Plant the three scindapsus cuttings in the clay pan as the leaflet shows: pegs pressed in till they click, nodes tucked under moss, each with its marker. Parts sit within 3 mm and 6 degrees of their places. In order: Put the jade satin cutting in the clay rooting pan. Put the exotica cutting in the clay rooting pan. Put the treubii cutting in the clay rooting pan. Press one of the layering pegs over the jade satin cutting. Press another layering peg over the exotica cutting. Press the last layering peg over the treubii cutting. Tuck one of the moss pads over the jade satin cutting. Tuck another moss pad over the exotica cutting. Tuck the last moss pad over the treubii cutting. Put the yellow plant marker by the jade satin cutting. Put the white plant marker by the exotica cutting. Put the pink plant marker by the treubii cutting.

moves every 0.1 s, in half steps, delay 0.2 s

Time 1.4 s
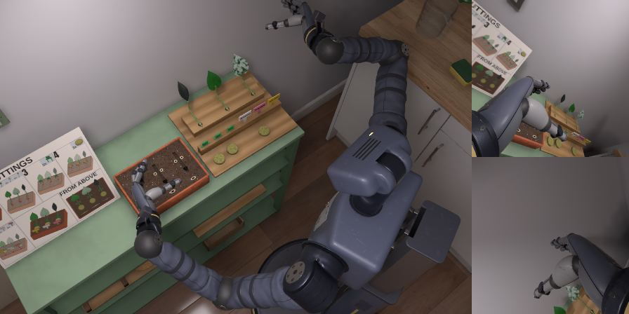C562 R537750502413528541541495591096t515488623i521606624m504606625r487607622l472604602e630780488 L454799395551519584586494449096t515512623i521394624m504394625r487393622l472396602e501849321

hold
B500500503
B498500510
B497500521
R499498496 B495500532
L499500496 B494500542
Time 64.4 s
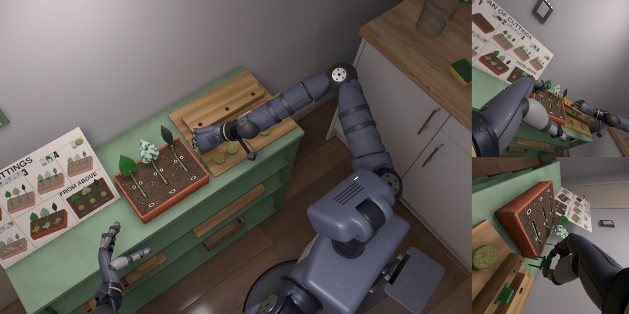C562 R473840446458569559418500442008t515530624i516562625m507545563r490541556l478542551e577768454 L436809349561519577579495439096t515512623i521394624m504394625r487393622l472396602e481857288

R416492438500498500500e414488445
R414498438e415500442
R414500436e425528452
R416508438e432556462
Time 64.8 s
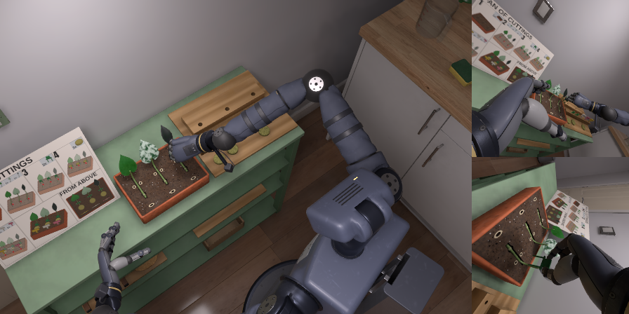C562 R454837433458569559419500442008t515530624i516562625m507545563r490543556l478542551e557766442 L436809349561519577579494439096t515512623i521394624m504394625r487393622l472396602e481857288

R419516441e436568461
R425522448501498502500e440560454
R436524455e447546449
R452518467e463540461
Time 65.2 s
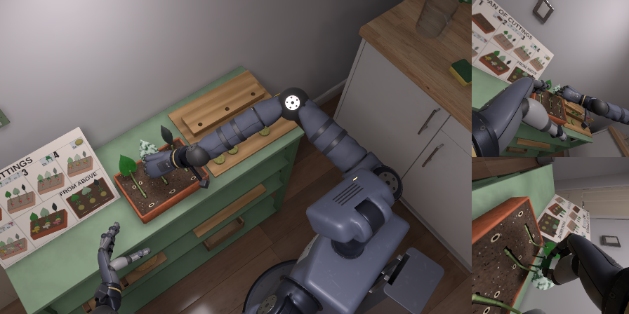C562 R438839421459570559419500442008t515530624i516562625m507545563r490543556l478542551e546775435 L436809349561519577579494439096t515512623i521394624m504394625r487393622l472396602e481856288

R468512478e478538477
R488508493e489528493
R498502499
hold
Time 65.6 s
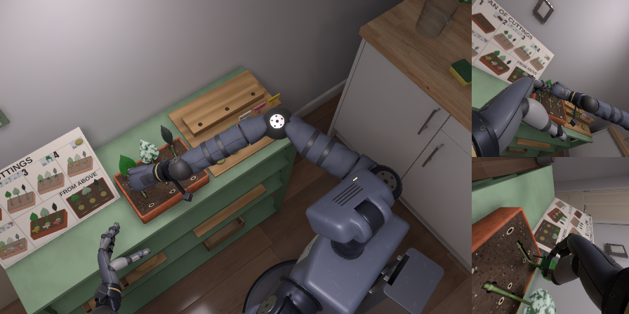C562 R426843412458569558419500441008t515530624i516562625m507545563r490543556l478542551e537785426 L436809349561519577579494439096t515512623i521394624m504394625r487393622l472396602e481857288

hold
hold
R501500502
hold
hold
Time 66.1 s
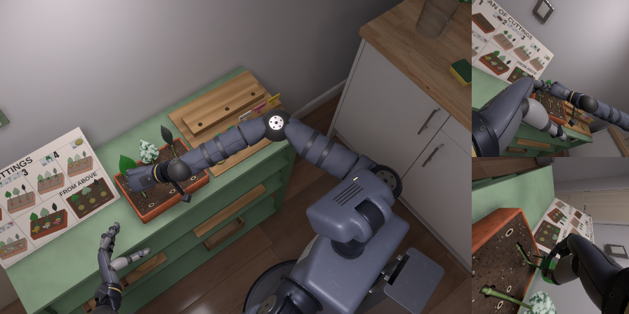C562 R426843412457569558419500441008t515530624i516562625m507545563r490543556l478542551e537785427 L436809349561519577579494439096t515512623i521394624m504394625r487393622l472396602e481857288

R500510500498500501500
R499518498e499522502
R498518501e499526502
R500516500e499526502
R500508500
